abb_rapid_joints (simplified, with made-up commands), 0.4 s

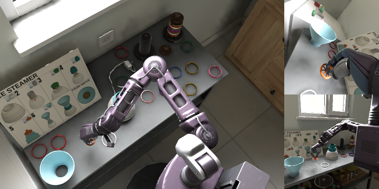R joints 101 29 -110 119 55 -52 67, 457 32 92, 1 0 -100, 78 63 1, 2, tips 13 30 104, 20 42 105, 5 47 105, -8 34 50, -18 33 45. Torso joints 614. Base. Camera 167 222 1306, 16 -37 -91, -84 -53 7
MoveAbsJ [100.9,28.6,-110.4,118.7,55.4,-51.9,67.0], v10, fine, tool0;
g_MoveTo 2.5;
Set_thumb [12.8,29.6,103.8];
Set_index [20.2,42.0,105.0];
Set_middle [4.6,47.3,105.1];
Set_ring [-8.0,33.8,50.2];
Set_little [-17.7,33.3,45.4];
Set_torso [614.1];
Set_base [0.0,0.0,0.0];

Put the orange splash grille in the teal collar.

MoveAbsJ [113.9,45.9,-112.6,123.7,77.5,-45.9,39.9], v300, fine, tool0;
g_MoveTo 0.0;
Set_thumb [13.6,39.5,100.7];
Set_index [19.2,39.0,104.0];
Set_middle [4.7,40.5,102.4];
Set_ring [-8.0,33.8,48.2];
Set_little [-17.7,34.2,43.4];
Set_torso [610.5];
Set_base [-0.1,-0.1,0.0];
